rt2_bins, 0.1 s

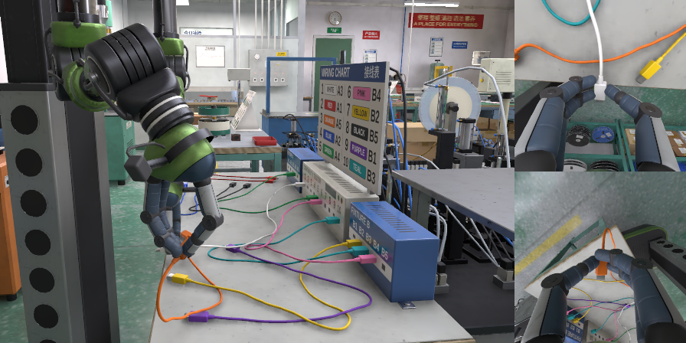R 334 -481 172, -1 1 -100, -97 24 1, 1, tips 0 -10 143, 12 1 141, -12 16 147. L 210 -177 44, 0 0 -100, 23 -97 0, 10, tips 0 14 144, 12 -14 146, -12 -13 146. Base. Camera 497 -982 383, -13 97 -22, 99 13 0

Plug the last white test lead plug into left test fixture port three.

0 128 128 128 128 128 128 255 128 128 128 128 128 128 128 128 128 129 131 133 128 130 121 255 128 128 128 128 128 128 128 128 128 128 128 128
